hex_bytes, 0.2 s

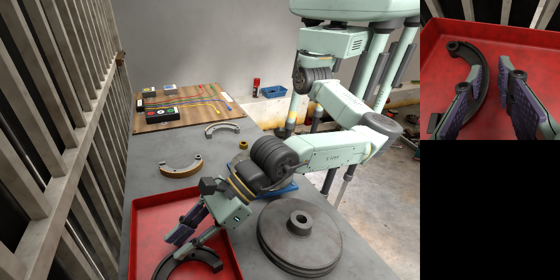R -69 402 241, -74 57 -35, -42 0 91, 22. Base. Camera 427, -2 55 83, 100 3 0

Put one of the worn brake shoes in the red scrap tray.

8F780C7337ED7CE81594E800800800
